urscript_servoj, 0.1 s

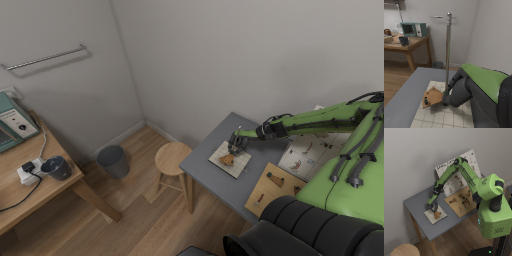R joints -49 99 91 31 108, 395 -399 62, -11 49 -86, 98 22 0, 3, tips 15 34 125, 16 59 125, 7 45 62, -10 43 56. Torso joints 681. Base. Head -29 46. Camera 121 -39 638, 61 -33 -72, -48 -88 0
servoj([-0.8535, 1.7221, 1.5908, 0.5356, 1.8922])
rq_move(248)
set_thumb([0.015, 0.034, 0.125])
set_index([0.016, 0.059, 0.125])
set_middle([0.007, 0.045, 0.062])
set_ring([-0.010, 0.043, 0.056])
set_torso([0.681])
set_base([0.000, 0.000, 0.0000])
set_head([-0.4987, 0.8008])

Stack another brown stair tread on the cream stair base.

servoj([-0.8543, 1.7217, 1.5919, 0.5334, 1.8913])
rq_move(255)
set_thumb([0.016, 0.045, 0.122])
set_index([0.018, 0.049, 0.123])
